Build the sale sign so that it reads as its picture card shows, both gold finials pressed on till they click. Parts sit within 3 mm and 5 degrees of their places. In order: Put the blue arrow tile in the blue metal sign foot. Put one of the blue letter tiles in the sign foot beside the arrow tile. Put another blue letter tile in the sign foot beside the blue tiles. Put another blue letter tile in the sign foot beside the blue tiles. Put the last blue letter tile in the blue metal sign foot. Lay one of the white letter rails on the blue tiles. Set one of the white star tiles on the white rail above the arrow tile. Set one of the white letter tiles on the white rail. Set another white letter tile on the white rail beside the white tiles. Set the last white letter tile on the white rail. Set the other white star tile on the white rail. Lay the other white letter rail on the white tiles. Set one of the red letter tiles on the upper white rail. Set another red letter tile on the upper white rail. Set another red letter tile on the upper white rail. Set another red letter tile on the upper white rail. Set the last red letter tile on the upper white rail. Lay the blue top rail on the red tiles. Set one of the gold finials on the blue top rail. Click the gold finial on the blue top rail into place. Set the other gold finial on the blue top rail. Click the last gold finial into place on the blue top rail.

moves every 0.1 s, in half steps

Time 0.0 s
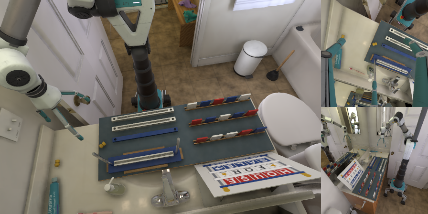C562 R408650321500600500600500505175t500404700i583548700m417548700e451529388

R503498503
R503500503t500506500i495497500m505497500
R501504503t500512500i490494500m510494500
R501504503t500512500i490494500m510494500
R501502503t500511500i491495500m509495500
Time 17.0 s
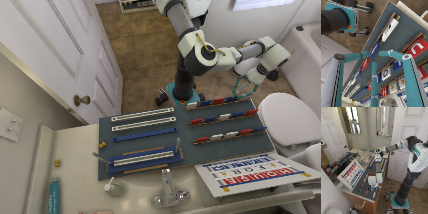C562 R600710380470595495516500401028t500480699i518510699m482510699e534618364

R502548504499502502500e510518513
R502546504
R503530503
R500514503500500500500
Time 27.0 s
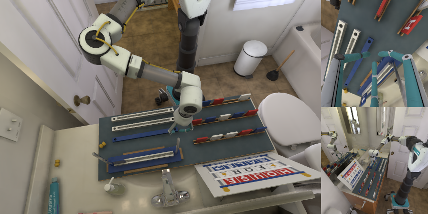C562 R516703329487599501515503401027t500480699i517510699m483510699e446597364

R623516553499500489500
R624516555499500489500
R624518555498500490500
R622516554498500490500
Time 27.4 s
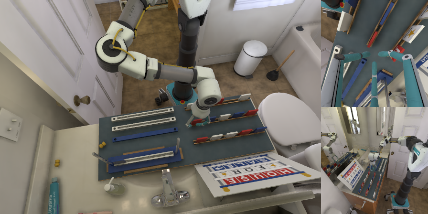C562 R539706338493600501515502401027t500480699i517510699m483510699e458602359

R622516554499500489500e573528479
R618516553499500489500
R600514546499500492500
R577510536500500494500
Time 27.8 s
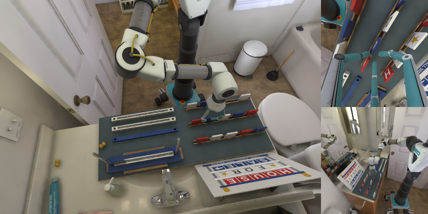C562 R559709346499600500515500401027t500480699i517510699m483510699e472607355

R544506522
R519502511500500497500
hold
hold
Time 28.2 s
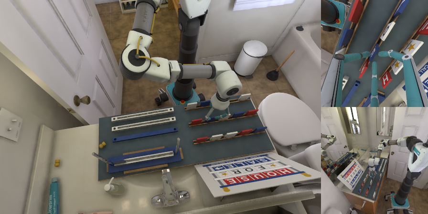C562 R563710348500600500515500401027t500480699i517510699m483510699e476609355

hold
R502514501
R500530500
R499542502
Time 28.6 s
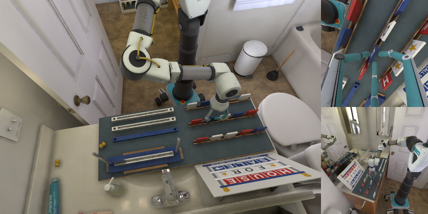C562 R563713348500600500515500401027t500480699i517510699m483510699e476610355

R499542502
R500528503498500499500
hold
hold
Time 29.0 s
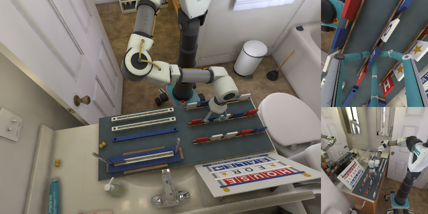C562 R562718347501600500515500401027t500480699i517510699m483510699e477613356

Rt500502500i498499500m502499500
Rt500504500i496498500m504498500
Rm504498500
Rt500504500i497498500m504498500
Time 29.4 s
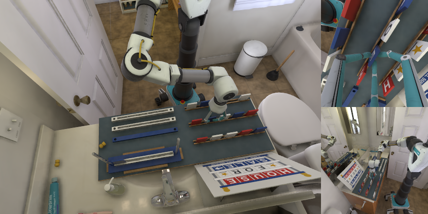C562 R562718347501600500515500401019t500484699i514508699m487508699e477613356

Rt500504500i497498500m504498500
Rt500504500i497498500m503498500
Rt500504499i495497498m506496498
Rt500519492i476486489m525485488
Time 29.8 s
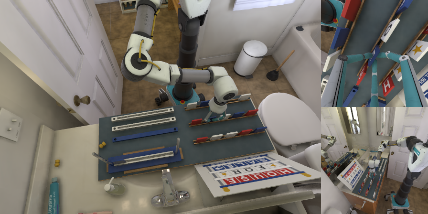C562 R562718348501600500515500401009t500488699i509506698m492505699e477613356

R502494501t500533484i460477477m540477476
R502476501t500534483i465477478m535477477e497482495
R502450501t500531486i470478482m531478481
R497416500t500527488i470480482m531479481
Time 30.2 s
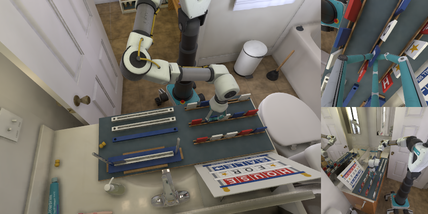C562 R563715347501600500515500401002t500491697i504505696m497505697e476611355

R487396497m530479482
R455406485t500526489i471481483m529480482
R422434471502500501500i472481484m529480483e420452513
R395466460t500525490m528480483e408462524
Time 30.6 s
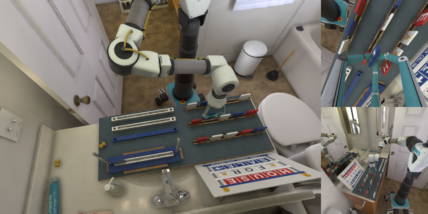C562 R553699344501600500515500401002t500490697i504505697m497505697e467603355

R386488455i473481484e405470532
R381500454502500501500t500524490i473482485m528481484
R380504453i474482485m527481484
R381504451i474482486m526482485
